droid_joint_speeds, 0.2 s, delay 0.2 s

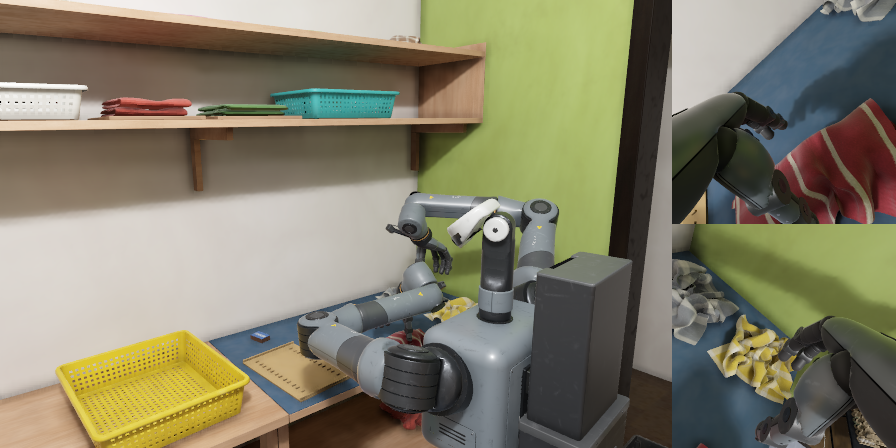R joints 144 87 -129 101 -92 110 -67, 470 -371 204, 0 -6 -100, -4 -100 6, 70, tips 17 4 123, 27 90 124, 6 90 125, -16 90 121. L joints 86 13 -71 103 47 -96 92, 468 -206 67, 3 0 -100, -98 17 -3, 95, tips 17 9 123, 29 -102 125, 6 -103 124, -18 -103 121. Torso joints 466. Base. Camera -389 834 663, 72 -67 -20, -69 -73 -2

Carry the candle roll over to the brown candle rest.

[0.00, 0.00, 0.00, 0.00, 0.00, 0.00, 0.00, 0.28, 0.000, 0.000, 0.000, 0.000, 0.000, 0.000, 0.000, 0.000, 0.000, 0.000, 0.000, 0.000, 0.00, 0.00, 0.00, 0.00, 0.00, 0.00, 0.00, 0.01, 0.000, 0.000, 0.000, 0.000, 0.000, 0.000, 0.000, 0.000, 0.000, 0.000, 0.000, 0.000, -0.001, 0.000, 0.000, 0.00]
